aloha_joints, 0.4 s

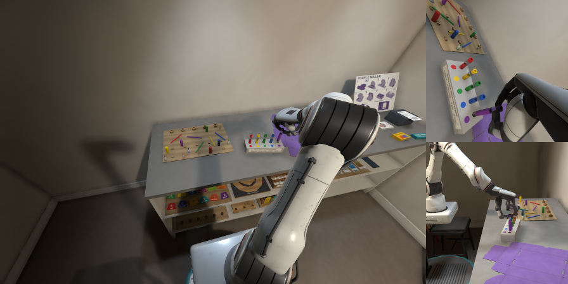R joints 48 26 93 42 45 -122, 608 -432 935, 18 -30 -94, 94 34 8, 2, tips 25 49 154, 26 80 157, 9 64 89, -15 61 79, -31 59 72. Torso joints 448. Base. Camera 21 135 1520, 70 -17 -69, -24 -97 0
[0.832, 0.445, 1.628, 0.729, 0.785, -2.128, 0.01, 0.025, 0.049, 0.154, 0.026, 0.080, 0.157, 0.009, 0.064, 0.089, -0.015, 0.061, 0.079, -0.031, 0.059, 0.072, 0.448, 0.000, 0.000, 0.000]

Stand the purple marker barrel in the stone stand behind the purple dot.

[0.832, 0.458, 1.630, 0.731, 0.779, -2.131, 0.00, 0.026, 0.054, 0.153, 0.027, 0.075, 0.154, 0.009, 0.063, 0.089, -0.015, 0.061, 0.079, -0.031, 0.059, 0.072, 0.448, 0.000, 0.000, 0.000]
